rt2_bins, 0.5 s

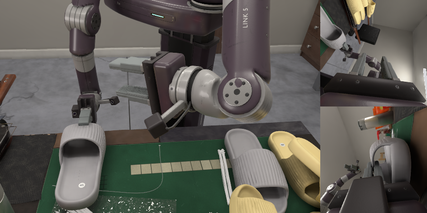R 452 51 822, 68 70 21, 15 15 -98, 9. L 497 266 1089, 8 -97 -22, 3 -22 98, 44. Camera 796 578 1349, -64 -48 -60, -62 78 4

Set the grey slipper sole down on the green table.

0 128 128 119 128 128 128 255 128 128 128 128 128 128 136
